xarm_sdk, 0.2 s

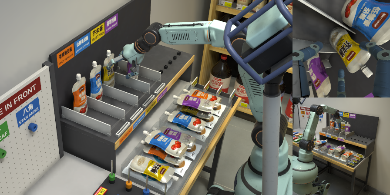R 628 14 300, 61 1 -79, 79 2 61, 93, tips 0 -55 147, 47 27 147, -47 27 147. Base. Camera -100 1261 1214, 34 -72 -60, -89 -46 4
arm.set_servo_cartesian([628.0, 14.2, 300.5, 142.1, 0.3, 91.0])
arm.set_gripper_position(557)
arm.move_thumb(0.0, -54.8, 146.7)
arm.move_index(47.2, 27.3, 146.6)
arm.move_middle(-47.1, 27.1, 146.7)
base.move(0.0, 0.0, 0.0)

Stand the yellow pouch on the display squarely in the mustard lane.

arm.set_servo_cartesian([627.6, 13.7, 298.7, 142.1, 0.3, 91.1])
arm.set_gripper_position(561)
arm.move_thumb(0.0, -55.4, 146.7)
arm.move_index(47.5, 27.6, 146.6)
arm.move_middle(-48.0, 27.8, 146.7)
base.move(0.0, -0.1, 0.0)
